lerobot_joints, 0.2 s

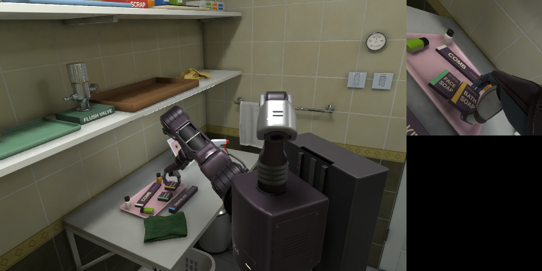R joints 147 59 96 91 99 51 54, 135 -651 895, 0 0 -100, 78 -63 0, 47, tips 13 9 105, 20 68 105, 5 68 105, -8 33 52, -17 33 47. Torso joints 642. Base. Camera 368 444 1564, -32 -87 -37, -93 36 -4
{"j1.pos": 146.7, "j2.pos": 58.8, "j3.pos": 95.5, "j4.pos": 91.1, "j5.pos": 99.4, "j6.pos": 51.5, "j7.pos": 53.7, "grip.pos": 58, "thumb_x.pos": 12.5, "thumb_y.pos": 8.5, "thumb_z.pos": 104.5, "index_x.pos": 20.2, "index_y.pos": 68.0, "index_z.pos": 104.9, "middle_x.pos": 5.1, "middle_y.pos": 68.1, "middle_z.pos": 105.1, "ring_x.pos": -8.3, "ring_y.pos": 33.4, "ring_z.pos": 52.3, "little_x.pos": -17.4, "little_y.pos": 32.9, "little_z.pos": 47.3, "t1.pos": 642.1, "forward.pos": 0.0, "left.pos": 0.0, "turn_left.pos": 0.0}

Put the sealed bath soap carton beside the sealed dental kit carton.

{"j1.pos": 148.7, "j2.pos": 54.1, "j3.pos": 91.1, "j4.pos": 106.1, "j5.pos": 106.9, "j6.pos": 54.7, "j7.pos": 43.9, "grip.pos": 40, "thumb_x.pos": 12.8, "thumb_y.pos": 17.6, "thumb_z.pos": 103.9, "index_x.pos": 20.0, "index_y.pos": 63.6, "index_z.pos": 104.4, "middle_x.pos": 5.1, "middle_y.pos": 64.0, "middle_z.pos": 104.3, "ring_x.pos": -8.4, "ring_y.pos": 33.4, "ring_z.pos": 51.3, "little_x.pos": -17.0, "little_y.pos": 32.9, "little_z.pos": 46.5, "t1.pos": 642.0, "forward.pos": -0.1, "left.pos": 0.1, "turn_left.pos": 0.0}
